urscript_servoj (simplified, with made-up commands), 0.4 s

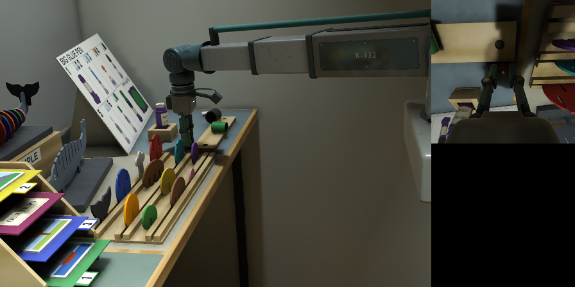R joints 28 85 143 143 0 -85 -28, 704 -351 31, 0 0 -100, 0 100 0, 21. Torso joints 681. Base. Camera 259 1172 540, 22 -92 -32, -98 -21 -7
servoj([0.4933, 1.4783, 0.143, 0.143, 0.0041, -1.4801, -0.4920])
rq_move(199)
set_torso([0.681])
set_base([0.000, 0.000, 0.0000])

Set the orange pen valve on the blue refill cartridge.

servoj([0.5068, 1.5887, 0.158, 0.158, 0.0041, -1.5905, -0.5050])
rq_move(209)
